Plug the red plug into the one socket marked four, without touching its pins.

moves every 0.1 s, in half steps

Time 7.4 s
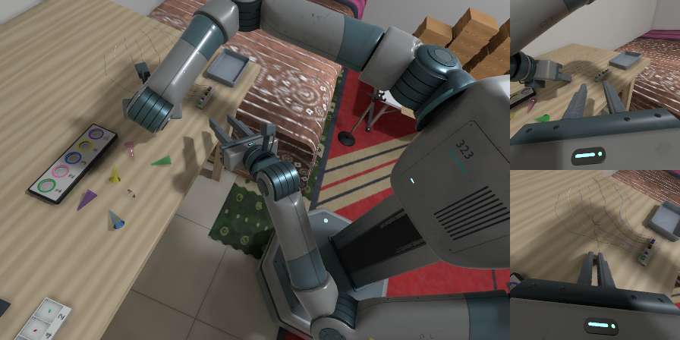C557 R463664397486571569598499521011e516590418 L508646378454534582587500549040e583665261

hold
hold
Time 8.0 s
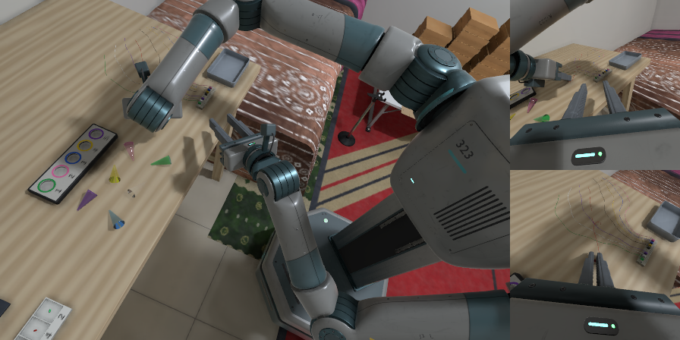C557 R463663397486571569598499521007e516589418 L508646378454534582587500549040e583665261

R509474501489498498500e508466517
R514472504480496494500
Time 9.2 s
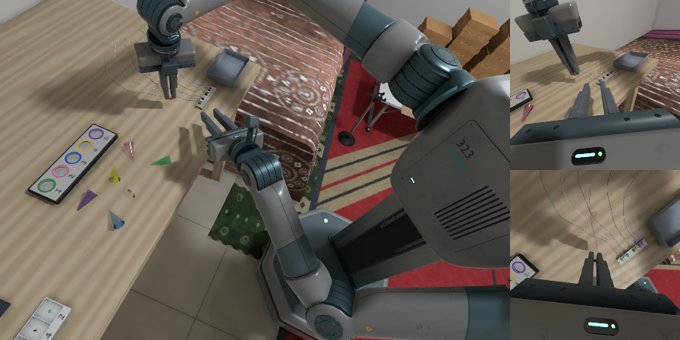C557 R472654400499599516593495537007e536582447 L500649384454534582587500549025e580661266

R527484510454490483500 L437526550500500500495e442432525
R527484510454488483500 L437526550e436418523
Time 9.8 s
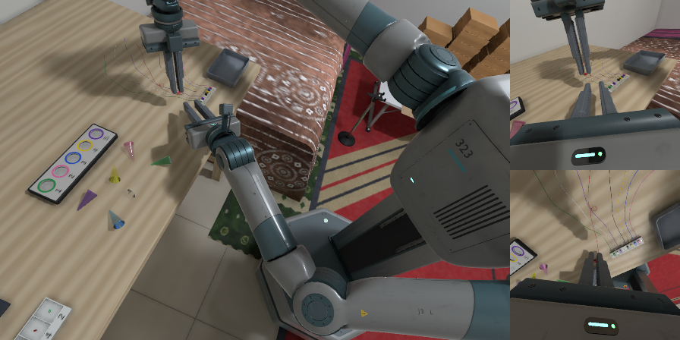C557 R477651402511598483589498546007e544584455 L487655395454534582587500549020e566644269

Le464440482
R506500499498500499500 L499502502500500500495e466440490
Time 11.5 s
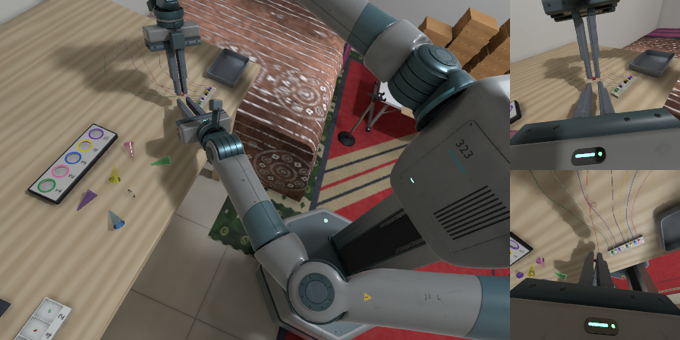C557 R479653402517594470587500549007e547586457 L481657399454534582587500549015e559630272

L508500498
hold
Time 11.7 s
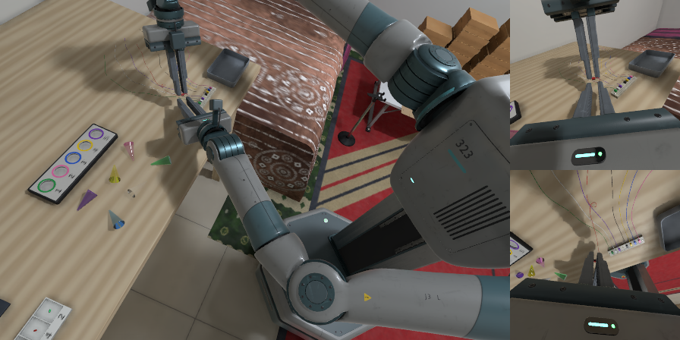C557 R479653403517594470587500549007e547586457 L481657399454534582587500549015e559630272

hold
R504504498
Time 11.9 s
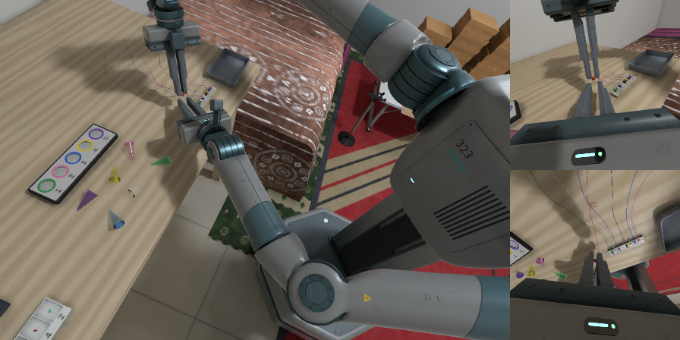C557 R479653402517594470587500549007e547586457 L481657399454534582587500549015e559631272

R505508496
R505512496
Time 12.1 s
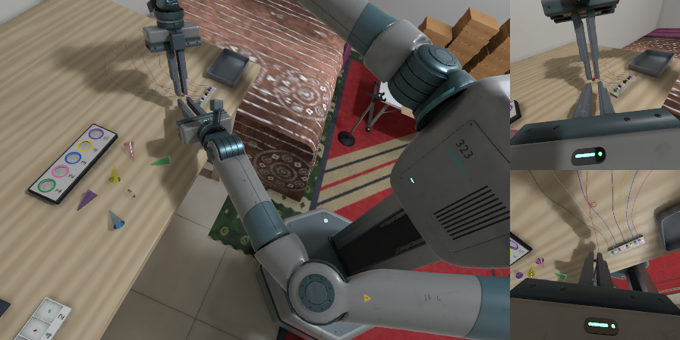C557 R480653402517594471587500549007e547586457 L481657399454534582587500549015e559631272

R505512496
hold
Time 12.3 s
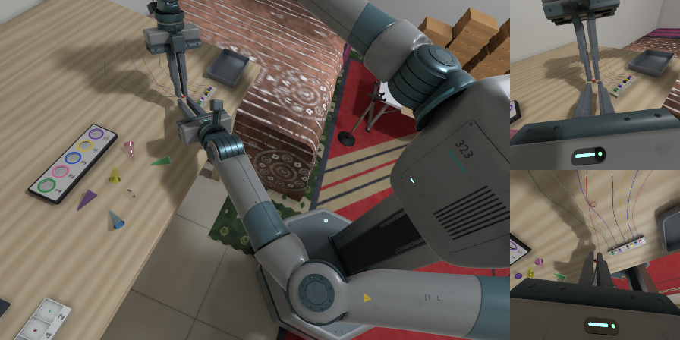C557 R480655402517594470587500549007e547586457 L481657399454534582587500549015e559631272

R505504496
R504502498
hold
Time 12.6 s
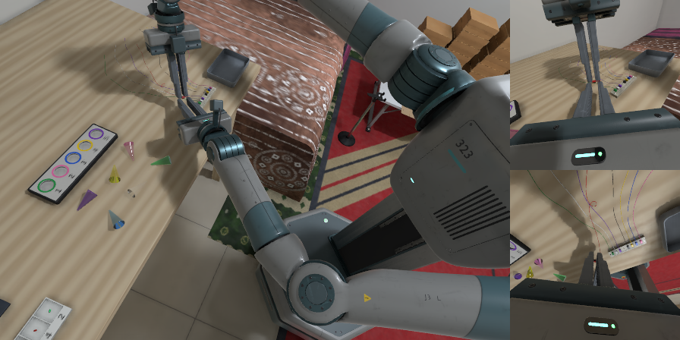C557 R480655402517594471587500549007e547586457 L481657399454534582587500549015e559631272

hold
L504498500500500500496
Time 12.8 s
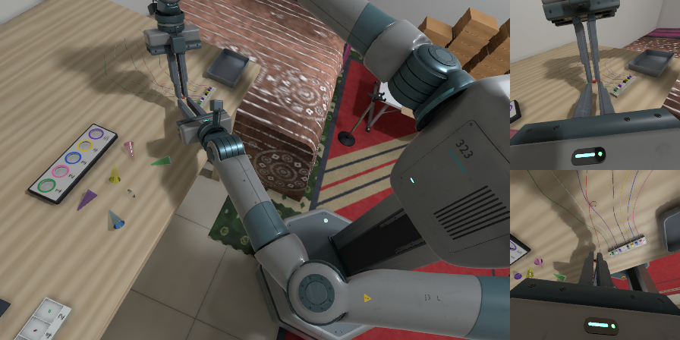C557 R480655402517594470587500549007e547586457 L482657399454534582587500549015e559631272

hold
L503498499502500501497
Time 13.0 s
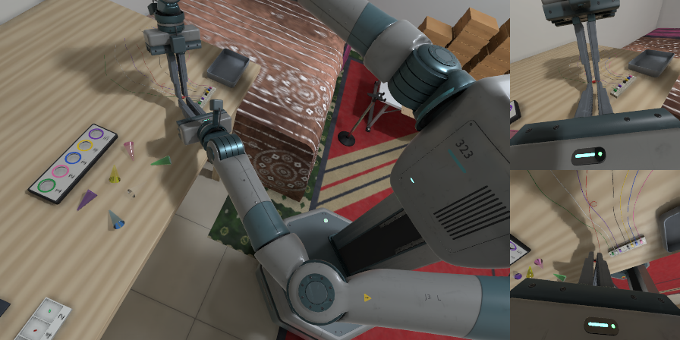C557 R480655402517594470587500549007e547586457 L481657399454535582587500549007e559631272

hold
L506498499502500501497
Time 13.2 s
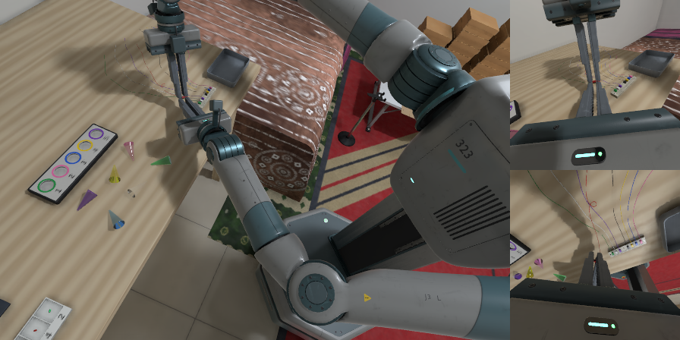C557 R480655402517594470587500549007e547586457 L481657399454534582587500549007e559631272

L506500499
hold
hold
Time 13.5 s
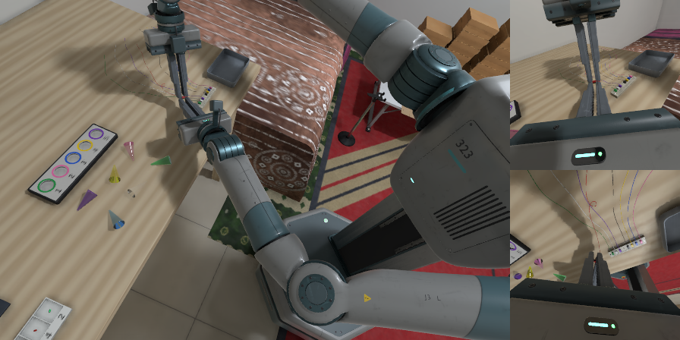C557 R480655402517594471587500549007e547586457 L481657399454534582587500549007e559631272

R501500498500500500507
hold
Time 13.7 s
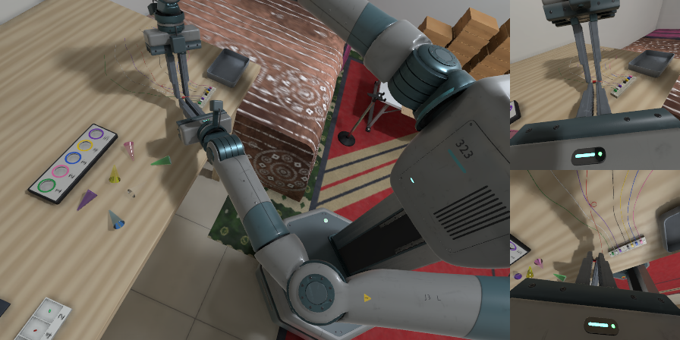C557 R480655402517594470587500549014e547586457 L481657399454534582587500549007e559631272

hold
R504500498
R503498499
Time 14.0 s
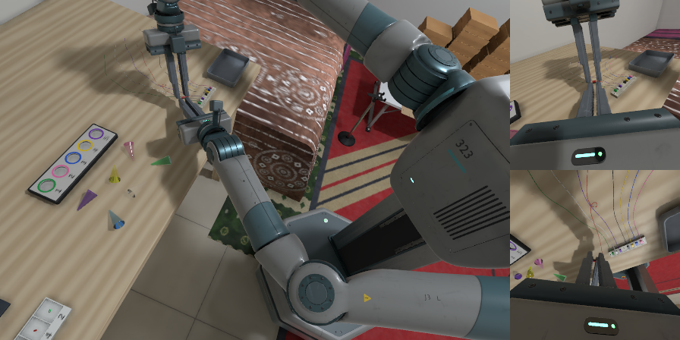C557 R480655402517594470587500549014e547586457 L481657399454534582587500549007e559631272

R503494499
R504488498
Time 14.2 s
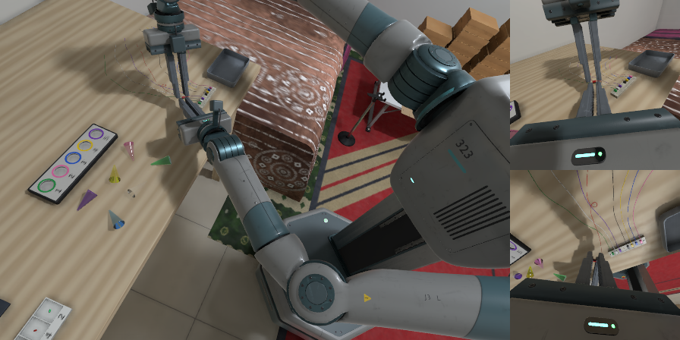C557 R480655402517594470587500549014e547586457 L481657399454534582587500549007e559631272

R508482491
R512482481
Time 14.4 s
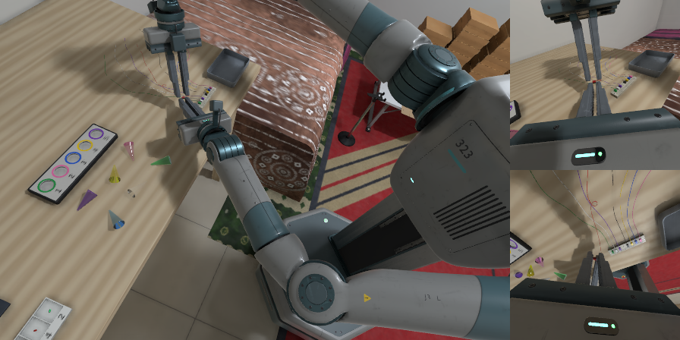C557 R480653401517594470587500549014e547586457 L481657399454534582587500549007e559631272

R515488476
R515496476
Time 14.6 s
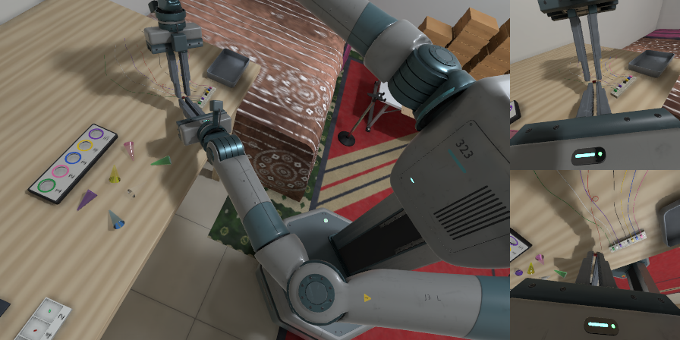C557 R481652399517594471587500549014e547586457 L481657399454534582587500549007e559631272

R512506481
R509508489
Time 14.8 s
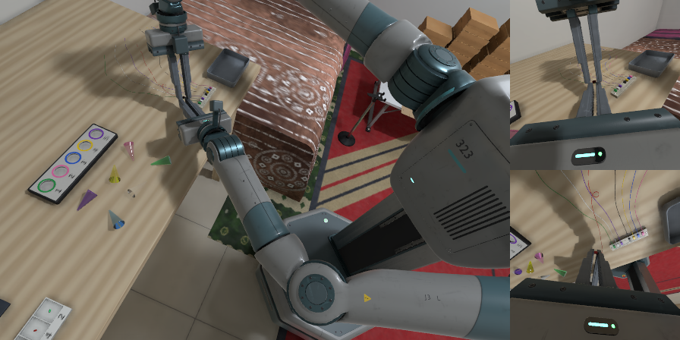C557 R482652398517594471587500549014e547586457 L481657399454534582587500549007e559631272

R506508494
hold
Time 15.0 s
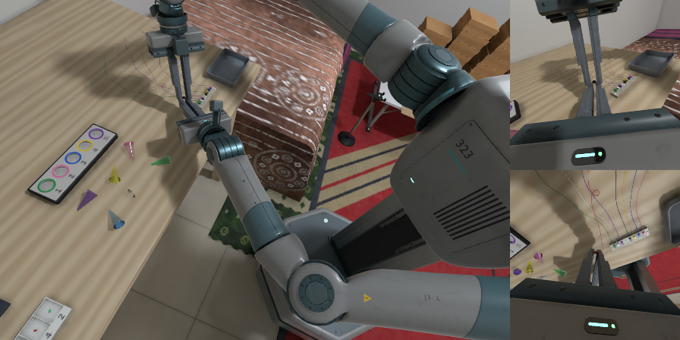C557 R482653398517594471587500549014e547586457 L481657399454534582587500549007e559631272

hold
hold
R503500499500500500496
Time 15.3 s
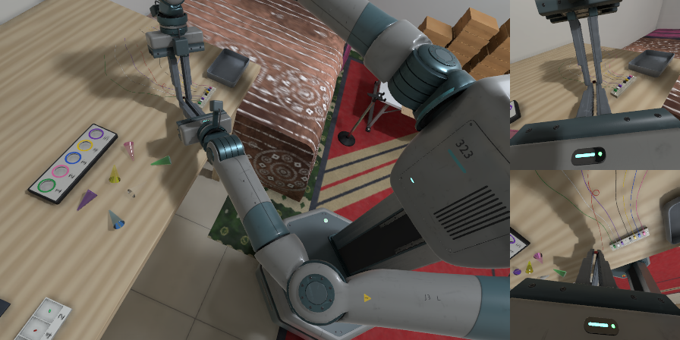C557 R482653398517594470587500549014e547586457 L481657399454534582587500549007e559631272

hold
R503500499500500500497
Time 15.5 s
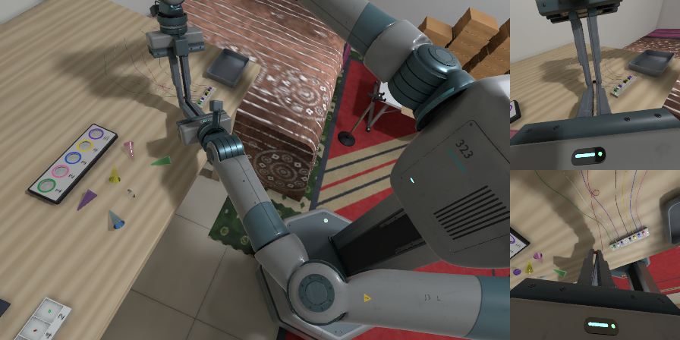C557 R482653398517594470587500549010e547586457 L481657399454534582587500549007e559631272

hold
R503500499500500500497
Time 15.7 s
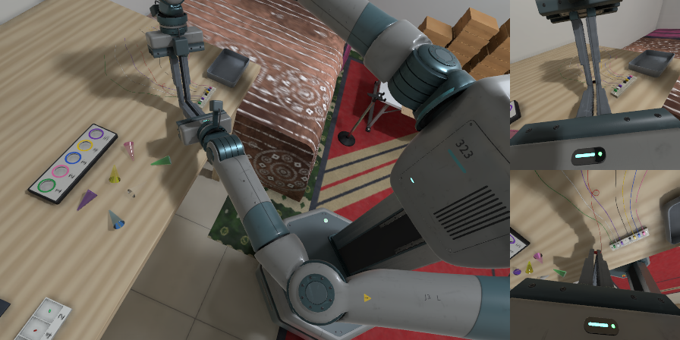C557 R482653398517594470587500549007e547586457 L481657399454534582587500549007e559631272

hold
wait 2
L506498499500500500510
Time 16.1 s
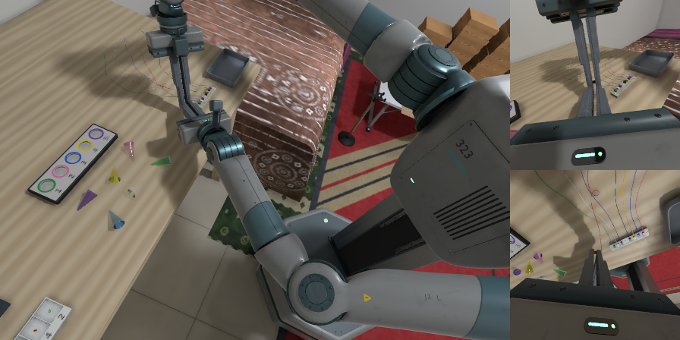C557 R482653398517594470587500549007e547586457 L481657399454534582587500549007e559631272

hold
R502502497
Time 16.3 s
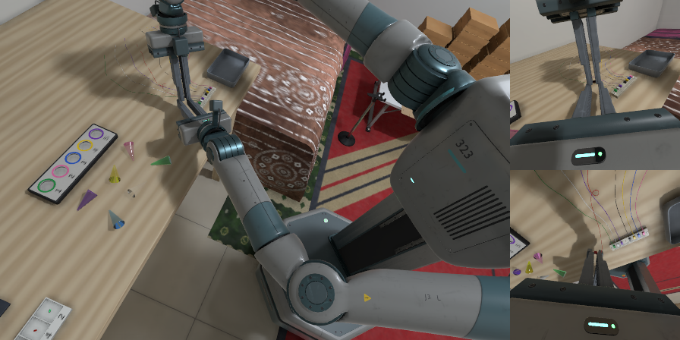C557 R482653398517594470587499549007e547586457 L481657399454534582587500549017e559631272

hold
R502500497
R501498498
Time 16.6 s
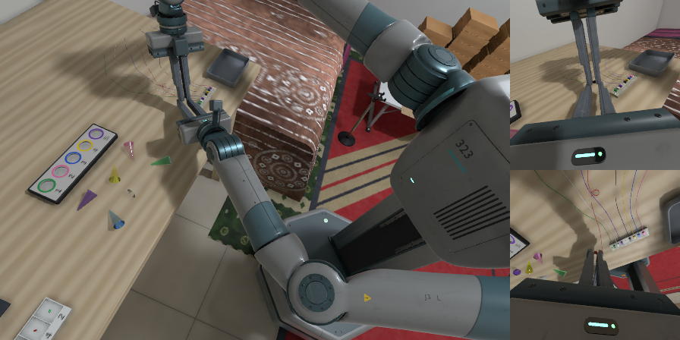C557 R482653398517594471587499549007e547586457 L481657399454534582587500549017e559631272

R503496499499500502500 L510496495
R502494501 L514494485
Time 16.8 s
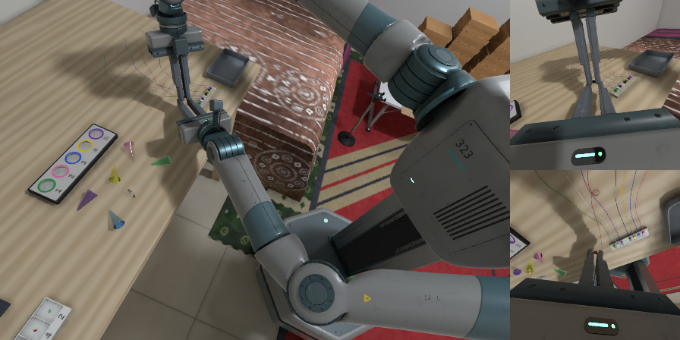C557 R482653398517594470587499549007e547586457 L481657399454534582587500549017e559631272

R502492504497504501500 L519490474500500500507
R505490508496508500500 L522486464
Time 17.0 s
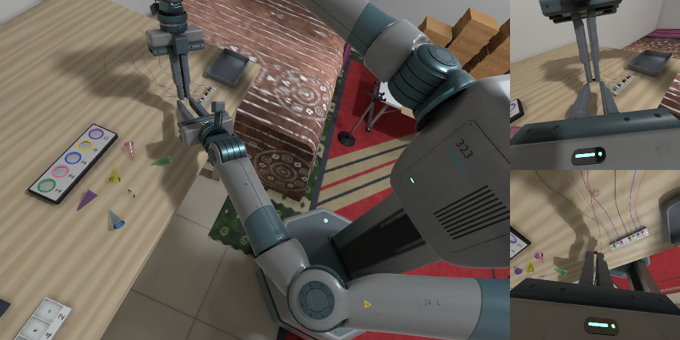C557 R482652398517594469588500548007e547586457 L483656397454534582587500549024e559632269

R510492511491516499500 L524486466
R515496517488526500500 L521490471
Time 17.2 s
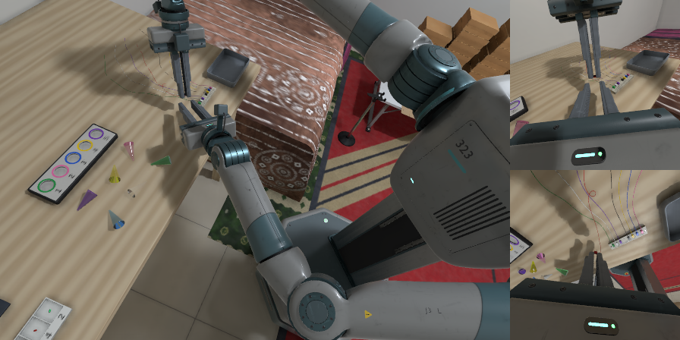C557 R483651399516593466590501544007e549586459 L484655394454534582587500549024e560634266

R520502520484534499500 L516492482
R523506524479538499500 L509496489
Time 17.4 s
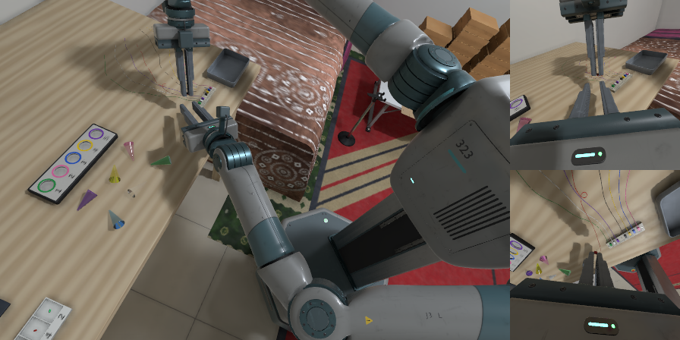C557 R484651400513592462593502537007e553586462 L485654392454534582587500549024e560635263

R524508525477542499500
R526508526477544499500 L504500498
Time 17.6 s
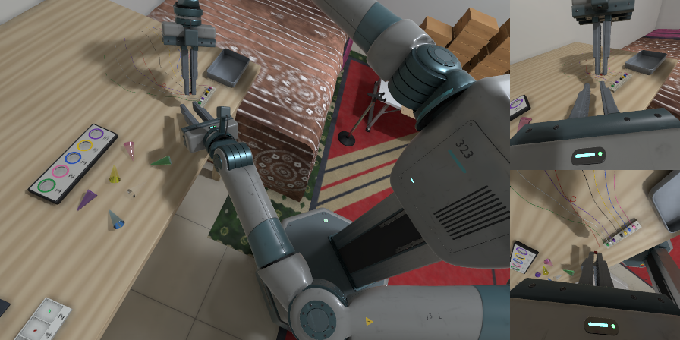C557 R486652403507588454597504523007e559587465 L485654392454534582587500549024e560635263

R526506526477544499500
R527506524478544498500
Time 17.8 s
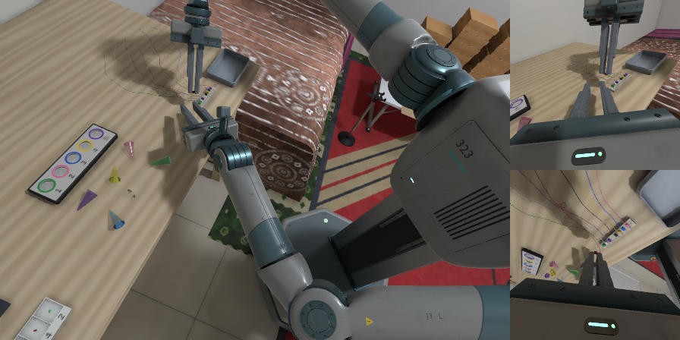C557 R488653405501585448599505510007e566587469 L486654392454534582587500549024e560635263

R526506526476544497500
R528508527475544498500
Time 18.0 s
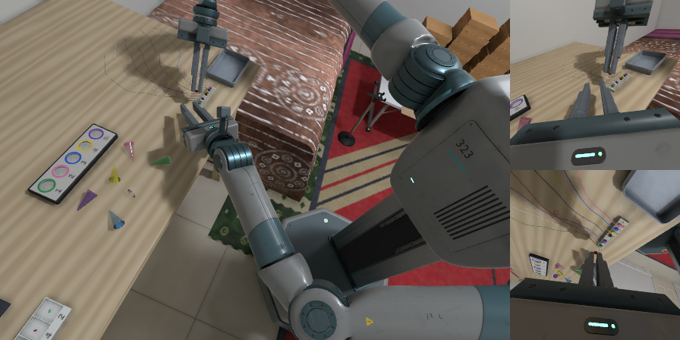C557 R490653407495581442600504497007e573586472 L486654392454534582587500549024e560635263

R527506529477542499500e577504527 Le496490507
R525508528477542499500
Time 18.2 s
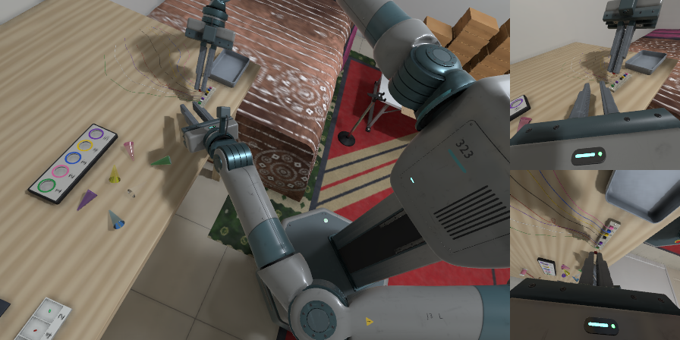C557 R492654410488577438599504485007e580586475 L486654392454534582587500549024e560635263

R524510522479538499500
R520514517482532498500
